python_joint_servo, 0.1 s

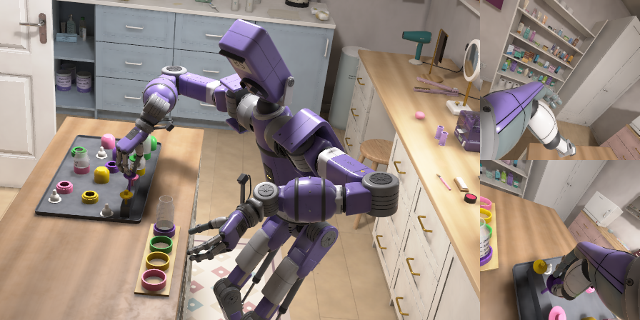R joints 101 74 -77 134 58 -68 53, 444 -214 138, 0 1 -100, 98 20 0, 13, tips 15 30 125, 24 58 126, 6 59 126, -10 40 66. L joints 76 99 -58 132 18 -49 159, 513 381 259, 82 -39 -42, -43 -90 0, 80, tips 15 1 124, 24 -94 126, 6 -94 125, -10 -40 66. Torso joints 439. Base. Camera 1128 1507 1155, -48 -75 -46, -86 49 10
right.servo_j([1.761, 1.289, -1.339, 2.341, 1.015, -1.189, 0.928])
right.gripper.move(0.013)
right.move_thumb(0.015, 0.030, 0.125)
right.move_index(0.024, 0.058, 0.126)
right.move_middle(0.006, 0.059, 0.126)
right.move_ring(-0.010, 0.040, 0.066)
left.servo_j([1.334, 1.727, -1.017, 2.310, 0.320, -0.856, 2.772])
left.gripper.move(0.080)
left.move_thumb(0.015, 0.001, 0.124)
left.move_index(0.024, -0.094, 0.126)
left.move_middle(0.006, -0.094, 0.125)
left.move_ring(-0.010, -0.040, 0.066)
torso.move(0.439)
base.move(0.000, 0.000, 0.000)

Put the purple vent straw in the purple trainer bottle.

right.servo_j([1.750, 1.289, -1.343, 2.340, 1.001, -1.182, 0.933])
right.gripper.move(0.000)
right.move_thumb(0.015, 0.035, 0.125)
right.move_index(0.024, 0.051, 0.126)
right.move_middle(0.006, 0.053, 0.126)
right.move_ring(-0.010, 0.040, 0.065)
left.move_thumb(0.015, 0.000, 0.125)
